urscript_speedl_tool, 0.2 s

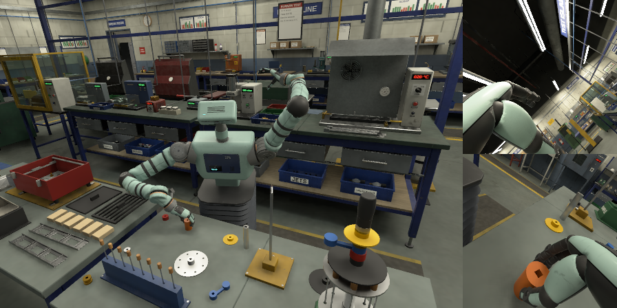R -239 776 1023, 12 96 25, 90 0 -44, 28, tips 13 16 104, 20 56 105, 5 57 105. L 175 197 1510, -71 50 50, 39 87 -31, 81, tips 13 10 103, 18 -89 104, 3 -90 105. Base. Camera 812, -2 39 92, 100 4 0

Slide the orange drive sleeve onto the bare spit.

speedl(in_tool([0.004, 0.001, -0.012, 0.00, 0.00, 0.00]), a=5) # right
rq_move(215) # right
set_thumb([0.001, 0.017, -0.004]) # right
set_index([-0.004, -0.010, 0.000]) # right
set_middle([0.000, -0.010, 0.001]) # right
speedl(in_tool([0.000, 0.000, 0.000, 0.00, 0.00, 0.00]), a=5) # left
rq_move(0) # left
set_thumb([0.000, 0.000, 0.000]) # left
set_index([0.000, 0.000, 0.000]) # left
set_middle([0.000, 0.000, 0.000]) # left
set_base([0.000, 0.000, 0.00])
